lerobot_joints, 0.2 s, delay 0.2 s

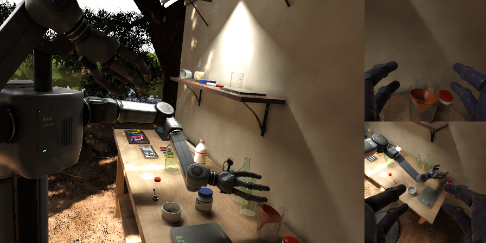R joints 80 45 -23 125 109 -91 91, 475 -38 1469, 27 74 -62, 96 -19 19, 73, tips 22 -47 176, 22 46 176, -22 46 176, -22 -46 176. L joints 88 61 -120 98 -20 -63 -141, 827 389 1086, 93 36 -5, 36 -93 9, 111, tips 22 65 176, 22 -65 176, -22 -64 176, -22 65 176. Torso joints 683. Camera 918 -629 1537, -41 89 -22, 89 44 11
{"right_j1.pos": 80.2, "right_j2.pos": 44.9, "right_j3.pos": -23.2, "right_j4.pos": 124.6, "right_j5.pos": 109.3, "right_j6.pos": -91.4, "right_j7.pos": 90.8, "right_grip.pos": 49, "right_thumb_x.pos": 22.1, "right_thumb_y.pos": -46.7, "right_thumb_z.pos": 175.7, "right_index_x.pos": 22.1, "right_index_y.pos": 45.9, "right_index_z.pos": 176.2, "right_middle_x.pos": -22.1, "right_middle_y.pos": 45.9, "right_middle_z.pos": 176.2, "right_ring_x.pos": -22.1, "right_ring_y.pos": -45.9, "right_ring_z.pos": 176.2, "left_j1.pos": 88.1, "left_j2.pos": 60.9, "left_j3.pos": -120.5, "left_j4.pos": 97.6, "left_j5.pos": -20.2, "left_j6.pos": -62.7, "left_j7.pos": -140.6, "left_grip.pos": 73, "left_thumb_x.pos": 22.1, "left_thumb_y.pos": 65.0, "left_thumb_z.pos": 176.0, "left_index_x.pos": 22.1, "left_index_y.pos": -65.1, "left_index_z.pos": 176.2, "left_middle_x.pos": -22.1, "left_middle_y.pos": -63.9, "left_middle_z.pos": 176.2, "left_ring_x.pos": -22.1, "left_ring_y.pos": 64.5, "left_ring_z.pos": 176.2, "t1.pos": 682.7}

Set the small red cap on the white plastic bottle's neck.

{"right_j1.pos": 74.0, "right_j2.pos": 37.9, "right_j3.pos": -26.9, "right_j4.pos": 129.0, "right_j5.pos": 108.1, "right_j6.pos": -88.8, "right_j7.pos": 67.9, "right_grip.pos": 49, "right_thumb_x.pos": 22.1, "right_thumb_y.pos": -46.9, "right_thumb_z.pos": 176.1, "right_index_x.pos": 22.1, "right_index_y.pos": 46.3, "right_index_z.pos": 176.2, "right_middle_x.pos": -22.1, "right_middle_y.pos": 46.3, "right_middle_z.pos": 176.2, "right_ring_x.pos": -22.1, "right_ring_y.pos": -46.3, "right_ring_z.pos": 176.2, "left_j1.pos": 86.5, "left_j2.pos": 64.9, "left_j3.pos": -116.8, "left_j4.pos": 108.2, "left_j5.pos": -16.4, "left_j6.pos": -79.0, "left_j7.pos": -123.1, "left_grip.pos": 73, "left_thumb_x.pos": 22.1, "left_thumb_y.pos": 65.5, "left_thumb_z.pos": 175.7, "left_index_x.pos": 22.1, "left_index_y.pos": -65.5, "left_index_z.pos": 176.2, "left_middle_x.pos": -22.1, "left_middle_y.pos": -64.3, "left_middle_z.pos": 176.1, "left_ring_x.pos": -22.1, "left_ring_y.pos": 64.9, "left_ring_z.pos": 176.1, "t1.pos": 680.7}
